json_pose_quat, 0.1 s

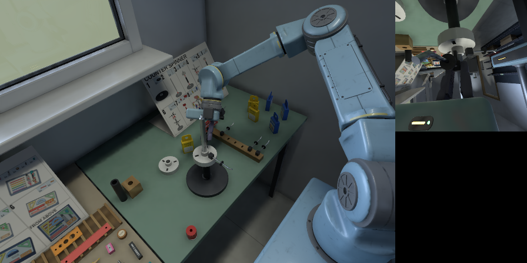R 503 -34 201, -31 56 -76, -87 -48 0, 13. Base. Camera 126 354 738, 54 -49 -69, -73 -68 -8
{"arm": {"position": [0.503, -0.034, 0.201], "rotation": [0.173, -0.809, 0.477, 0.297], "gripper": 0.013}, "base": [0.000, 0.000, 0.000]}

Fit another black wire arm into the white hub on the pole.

{"arm": {"position": [0.503, -0.033, 0.195], "rotation": [0.175, -0.808, 0.478, 0.297], "gripper": 0.000}}
